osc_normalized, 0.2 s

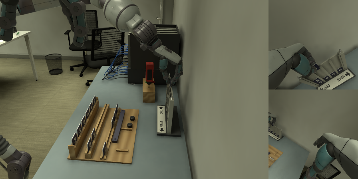R 605 -339 1339, 0 0 -100, 100 0 0, 119, tips 21 -14 152, 30 130 154, 6 130 155. L 903 200 997, 6 -1 -100, -100 6 -6, 0, tips 21 -48 153, 29 -69 154, 6 -68 155. Base. Camera 808 -720 1433, -7 88 -47, 100 8 0

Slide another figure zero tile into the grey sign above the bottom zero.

[0.000, 0.000, 0.000, 0.000, 0.000, 0.000, -1.00, 0.000, 0.000, 0.000, 0.000, 0.000, 0.000, 0.000, 0.000, 0.000, 0.001, 0.000, -0.008, 0.000, 0.000, 0.000, 1.00, 0.000, 0.000, 0.000, 0.000, 0.000, 0.000, 0.000, 0.000, 0.000, 0.000, 0.000, 0.000]
